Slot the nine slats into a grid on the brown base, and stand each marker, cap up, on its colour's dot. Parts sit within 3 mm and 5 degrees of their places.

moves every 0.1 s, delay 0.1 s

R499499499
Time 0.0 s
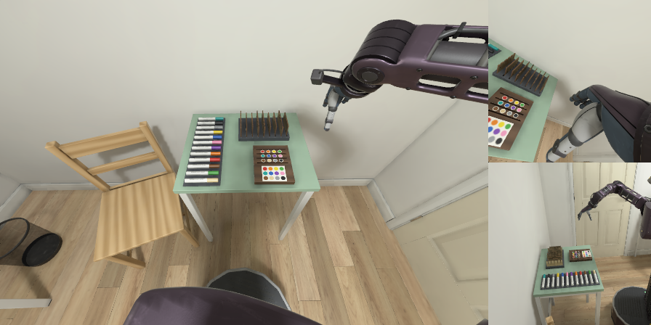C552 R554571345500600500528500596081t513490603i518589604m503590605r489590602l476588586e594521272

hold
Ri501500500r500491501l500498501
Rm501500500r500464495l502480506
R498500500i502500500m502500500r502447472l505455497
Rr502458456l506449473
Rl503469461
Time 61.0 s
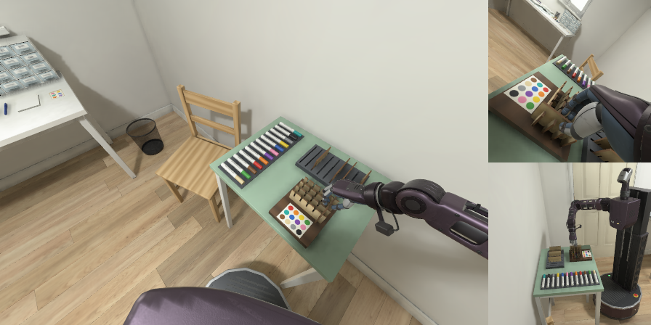C552 R565622307492600502432493573011t512527604i520551605m505551605r491535554l482533549e617563234

R500480507l501500501
R504475522
R508479541e496495529
R512486558e491499544
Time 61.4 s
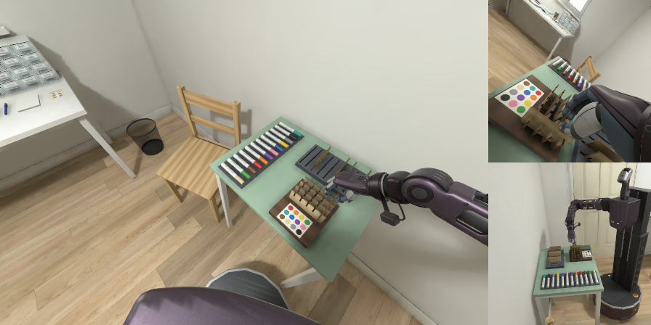C552 R566615312492600502432493573011t512527604i520551605m505551605r491534555l482533550e617562236

R513491565e486502551
R513496566501499499500e482506550
R513499565e477507552
R514505564e472508552
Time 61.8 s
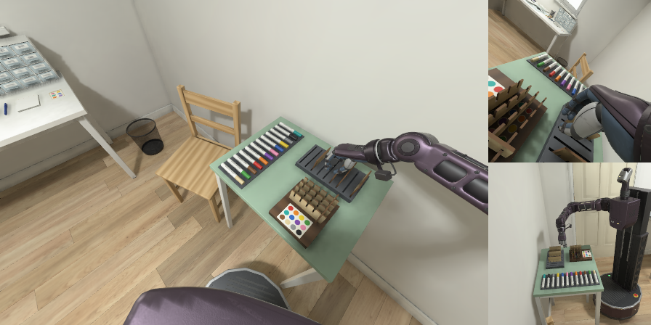C552 R572613338492600501431494572011t512527604i520551605m505551605r491534555l482533550e610563259

R513509563
R510516551501500499500
R506522534
R503520516
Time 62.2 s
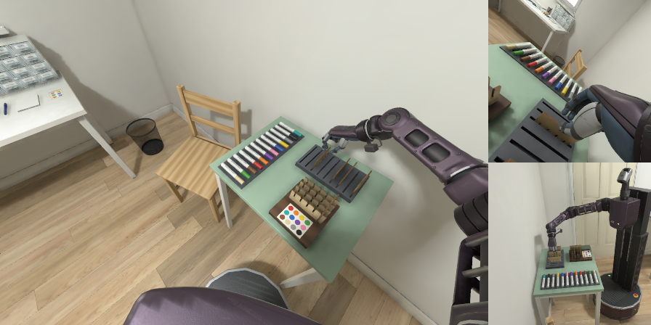C552 R576616356492600501431493572011t512527604i520551605m505551605r491534555l482533550e600566273

hold
R500503500
hold
hold
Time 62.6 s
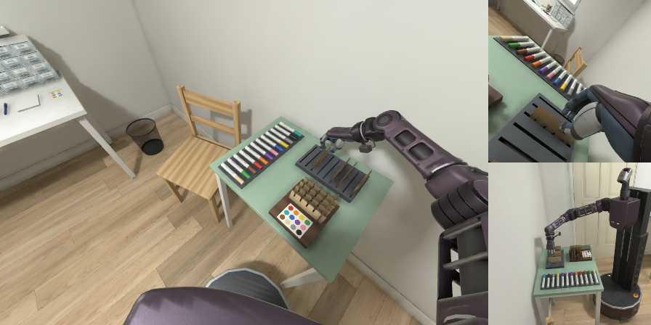C552 R576620359492600502431493572011t512527604i520551605m505551605r491534555l482533550e595569278

hold
R499509499501500500500
R499517499t500505500i500496500m500495500
R499517499
Rt500505500i500495500m500494500
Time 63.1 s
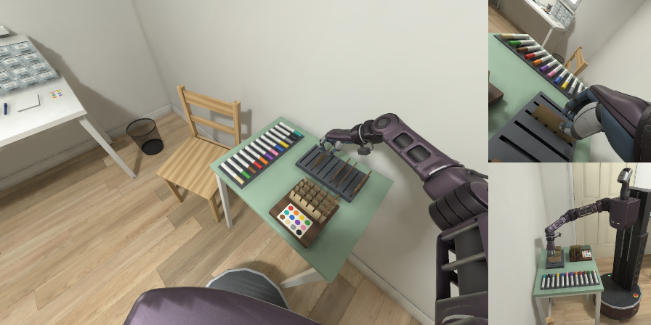C552 R576625359492600503431493572007t512530605i520549605m505549606r491534555l482533550e594572278

Rt500505500i500495500m500494500
Rt500501500i500495500m500499499
Rt501504498i499499499m500498498
Rt501510496i498498498m500496497r500500499l500500499
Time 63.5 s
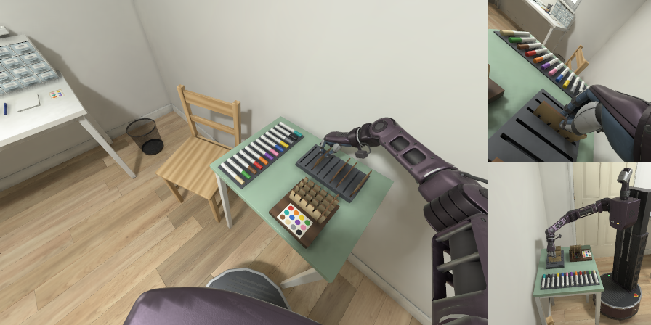C552 R576626359492600503431493572001t512531605i521545606m505545606r491534555l482533550e594572278

Rt502515494i498496497m500494497r500500497l500500498
Ri499494498
Rm499493497l501500498
Rr500500498l501500498
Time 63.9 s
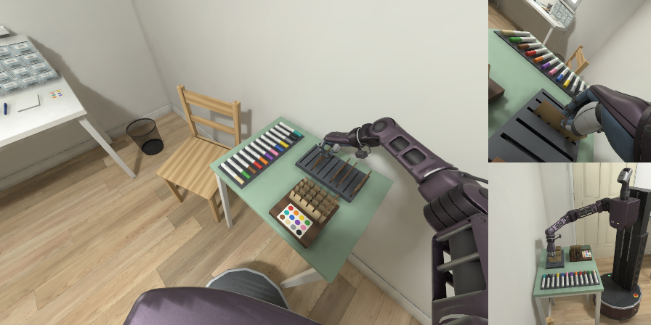C552 R576626359492600503431493572000t513533604i520546605m506545605r492534553l482533548e594572278

Rr500500498
Rr500500498l500500498
hold
R499493499r500500498l500500498
R498482499
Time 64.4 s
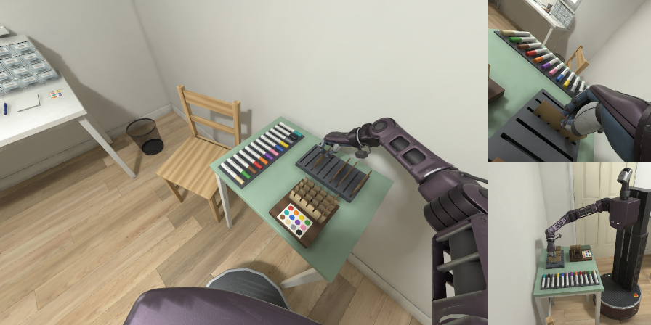C552 R576626359492600503431493572000t513533604i520545605m505545605r492534550l482533545e594572278

R495470495
R488460490r500501499l500501499e516478490
R483458479e523475479
R481462466
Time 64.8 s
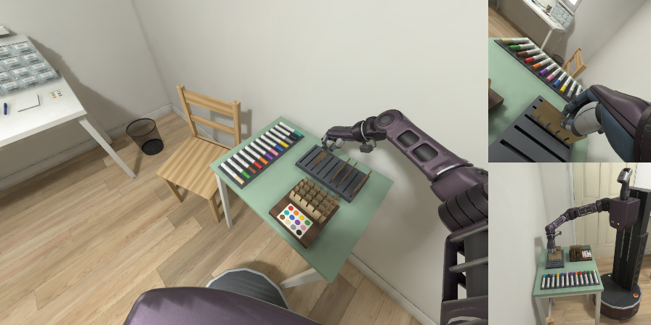C552 R575617357493600503431493572000t513533604i520545605m505545605r492534549l482533544e598567275

R481473453
R483484444t501513495m500494497r500501499l500501499
R483492439499500500500
R484495437e522490452
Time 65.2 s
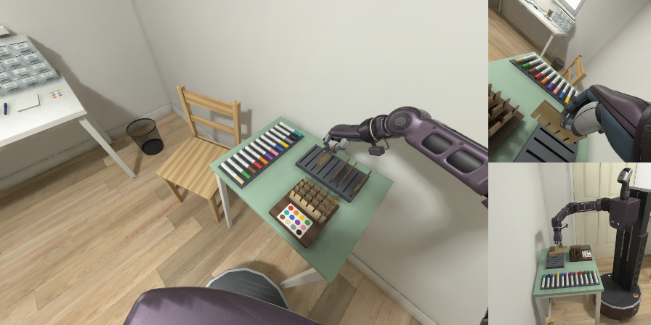C552 R568605340493600504431493572000t513533604i520545605m505545605r492535548l482535543e611559258

R484496437
R485496439499500501500
R487502449
R491512466
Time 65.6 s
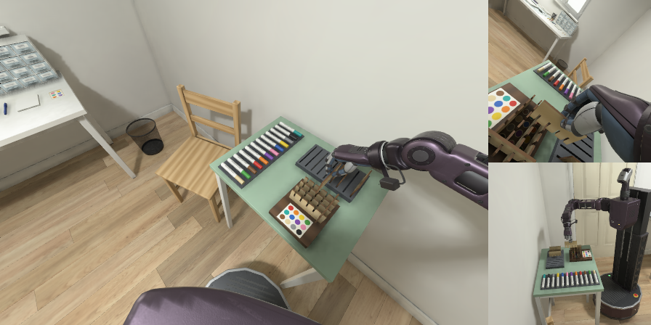C552 R563603317493600504432493573000t513533604i520545605m505545605r492535547l482535543e616557241

R494516482499500500500
R497511494
hold
hold
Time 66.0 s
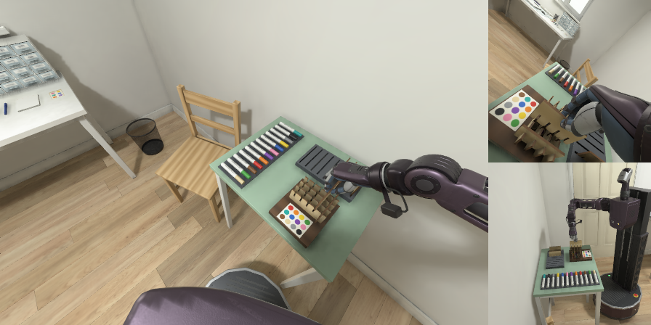C552 R561608310493600503432493573000t513533604i520545605m505545605r492535547l482535543e617558238

hold
R499501500
R499503501501499501500
R499505502502499501500
R499506501
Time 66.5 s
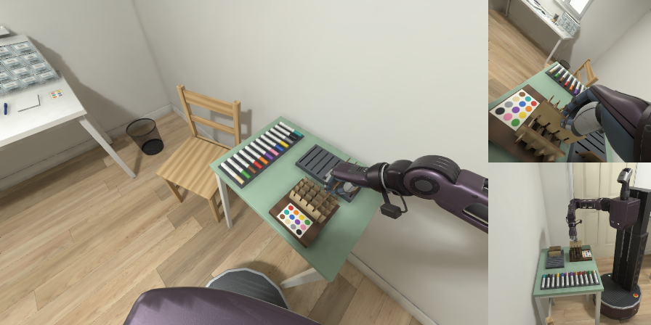C552 R561608311492600503431492572000t513533604i520545605m505545605r492535547l482535543e617558238

R499507500
R499506500
R499506500
R499506500
